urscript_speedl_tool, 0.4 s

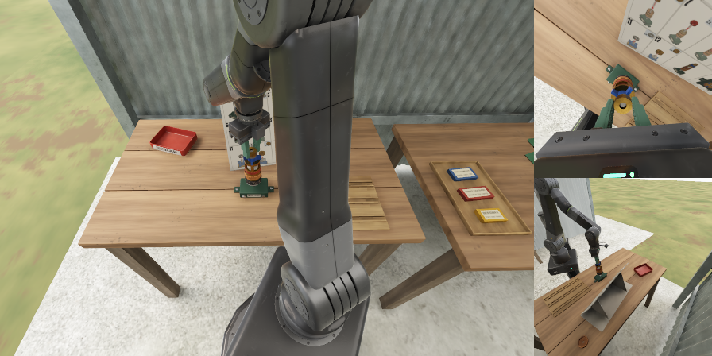R -46 521 526, 0 100 0, 72 0 69, 30. Base. Head 26 51. Camera 1544, 0 78 63, 100 0 0

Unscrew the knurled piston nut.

speedl(in_tool([0.002, 0.000, -0.002, 0.01, -0.01, -0.53]), a=5)
rq_move(254)
set_base([0.000, 0.000, 0.000])
set_head([0.00, 0.00])
